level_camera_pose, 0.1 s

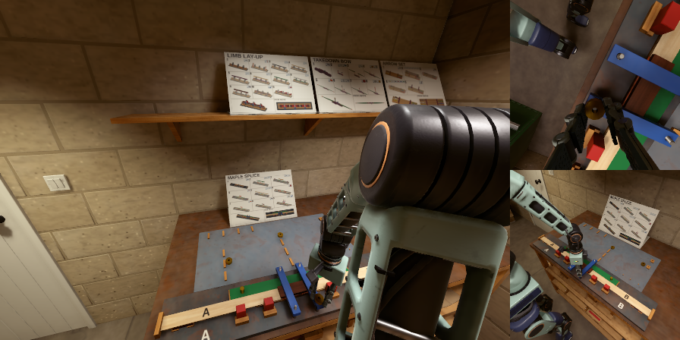R 214 601 354, 0 100 0, -81 0 59, 27. Base. Camera 691, 0 39 92, 100 0 0
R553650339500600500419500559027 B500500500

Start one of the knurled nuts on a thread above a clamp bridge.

R553651338500600500454500589018
